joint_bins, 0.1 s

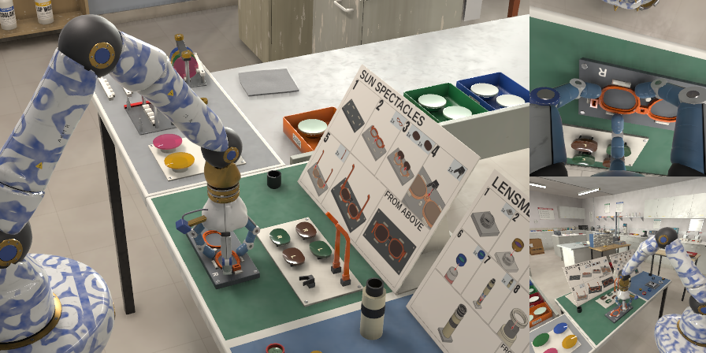R joints -16 30 -4 115 1 36 -63, 464 81 18, -1 -3 -100, 28 96 -3, 49, tips 0 -32 135, 29 16 135, -27 15 134. Torso joints 541. Base. Camera 96 -1145 1033, 29 79 -54, 94 -35 -1

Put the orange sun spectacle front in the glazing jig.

128 127 128 128 128 129 128 94 128 128 128 128 128 128 128 128 128 128 128 128 128
